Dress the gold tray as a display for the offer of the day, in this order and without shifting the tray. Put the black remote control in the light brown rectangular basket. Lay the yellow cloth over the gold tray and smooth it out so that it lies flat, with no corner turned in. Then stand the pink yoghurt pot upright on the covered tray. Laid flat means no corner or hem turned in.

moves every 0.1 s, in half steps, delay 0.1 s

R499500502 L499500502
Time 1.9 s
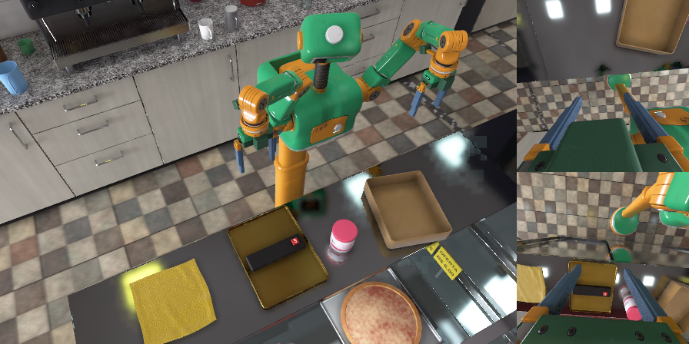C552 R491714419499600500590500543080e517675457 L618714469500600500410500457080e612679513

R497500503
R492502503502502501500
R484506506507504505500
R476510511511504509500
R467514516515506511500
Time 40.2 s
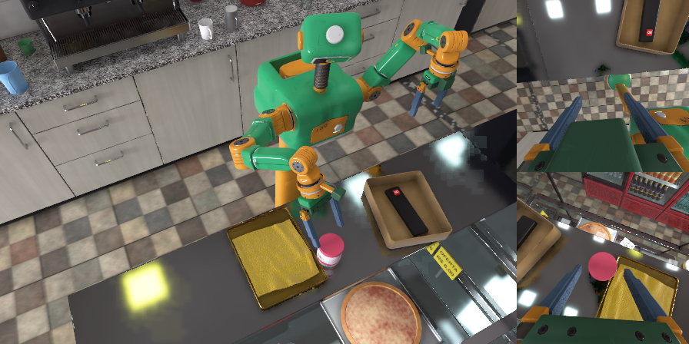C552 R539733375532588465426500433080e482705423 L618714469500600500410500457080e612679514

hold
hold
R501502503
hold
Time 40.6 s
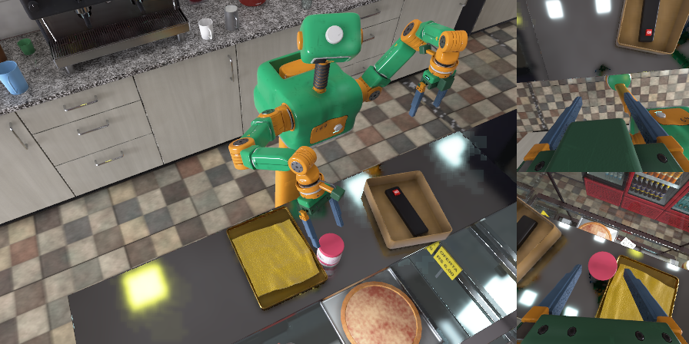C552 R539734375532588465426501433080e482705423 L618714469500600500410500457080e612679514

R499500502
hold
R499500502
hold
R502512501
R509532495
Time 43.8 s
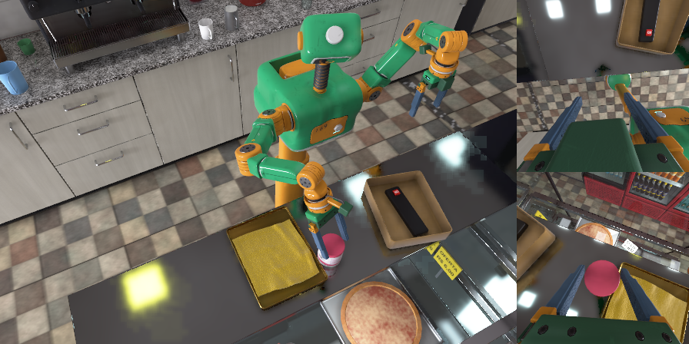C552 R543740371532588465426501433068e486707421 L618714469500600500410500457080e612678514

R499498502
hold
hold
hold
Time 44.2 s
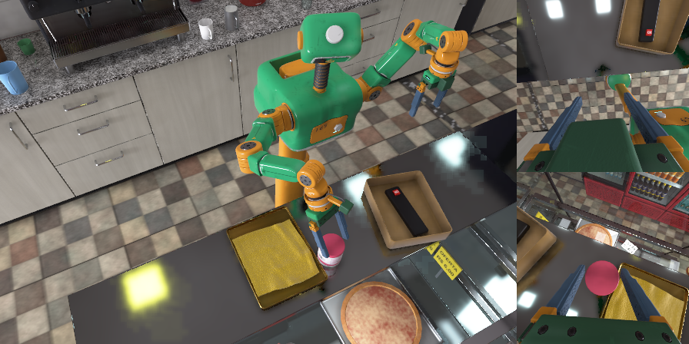C552 R543740370532588465426501433067e486706421 L618714469500600500410500457080e612678514

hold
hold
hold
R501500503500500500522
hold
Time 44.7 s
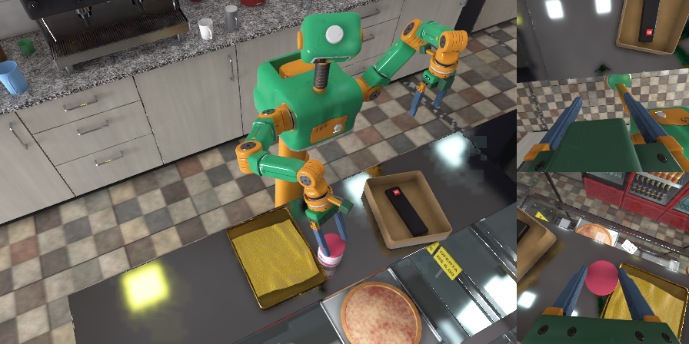C552 R543740370532588465426501433058e486706421 L618714469500600500410500457080e612678514

hold
hold
R498500504
R498512504
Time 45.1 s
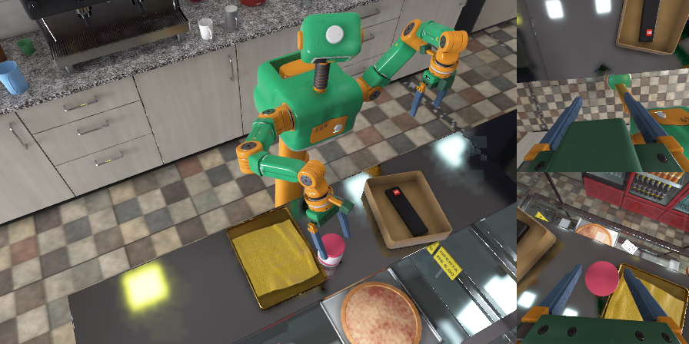C552 R544740370532588465426500433080e486706421 L618714469500600500410500457080e612678514

R499526502
R502536501
R503538499
R502534501
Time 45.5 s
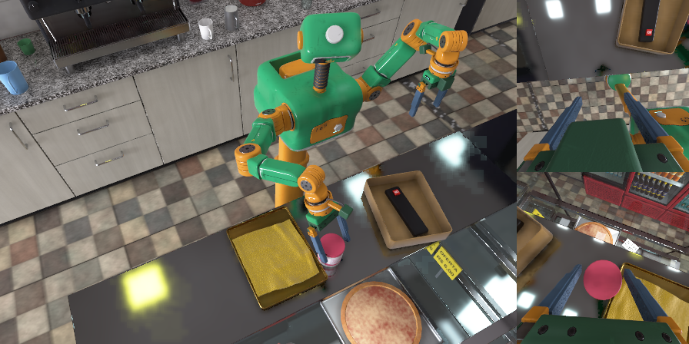C552 R544747370532588465426500433080e485710420 L618714469500600500410500457080e612678514

R501530503
R501518503
R498506504
hold
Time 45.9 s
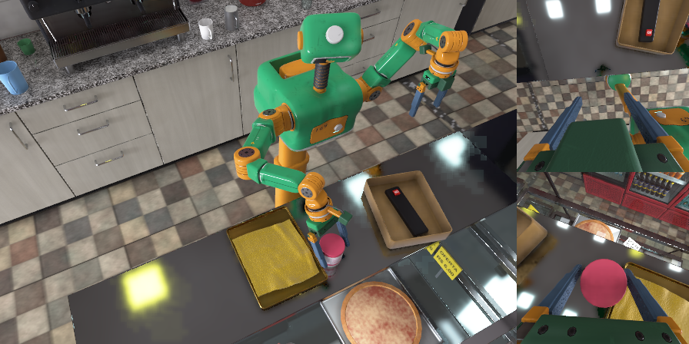C552 R544752370532588465426501433080e484711420 L618714469500600500410500457080e612678514

R499500502500500500474
hold
hold
hold
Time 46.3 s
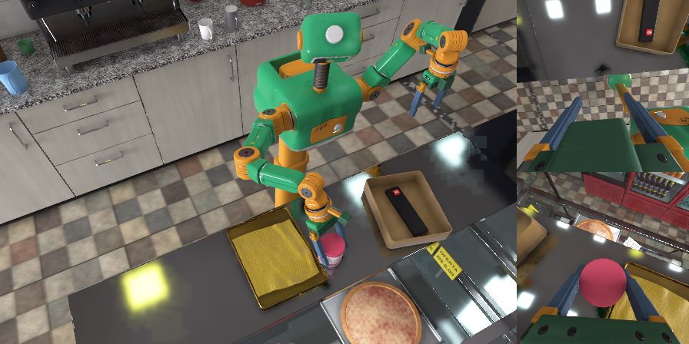C552 R544752370532588465426501433066e484712420 L618714469500600500410500457080e612678514

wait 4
R499498502
R499482502
R498462504
R499452506
R499454506
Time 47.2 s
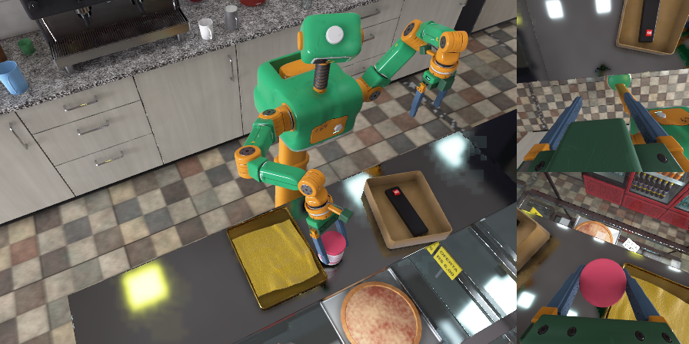C552 R544745370532588465426501433066e486709420 L618714469500600500410500457080e612678514

R498470504
hold
hold
R499500502
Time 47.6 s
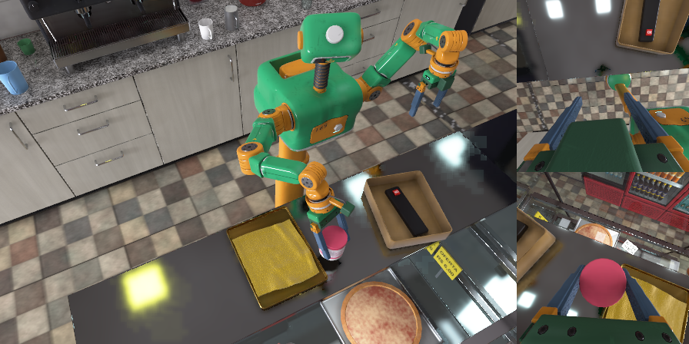C552 R544741370532588465426500433066e487707421 L618714469500600500410500457080e612678514

R497498503
R474498504
R446500505
R421500508
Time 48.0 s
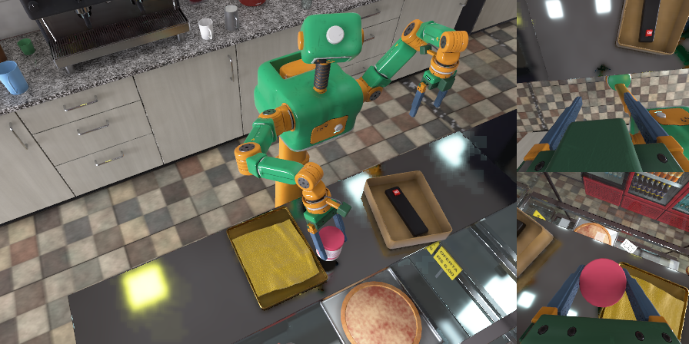C552 R539741370532588465426500433066e482708422 L618714469500600500410500457080e612678514

R404502507
R398502505
R398502505
R411508506
